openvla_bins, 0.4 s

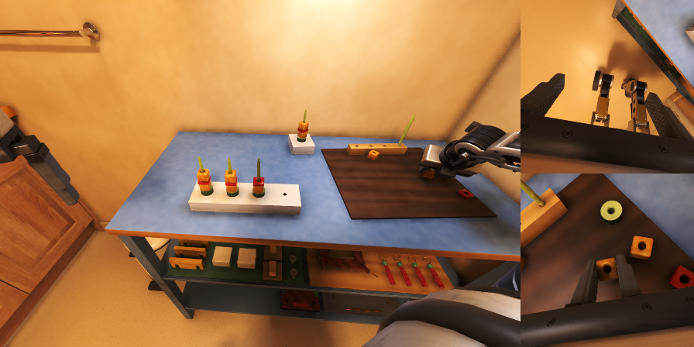R 512 -10 610, 28 24 93, 89 30 -35, 25. L -310 46 251, 0 76 65, 90 -29 34, 110. Camera 1251, 0 -76 -65

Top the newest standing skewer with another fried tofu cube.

72 105 96 128 122 122 57 128 128 128 128 128 128 255
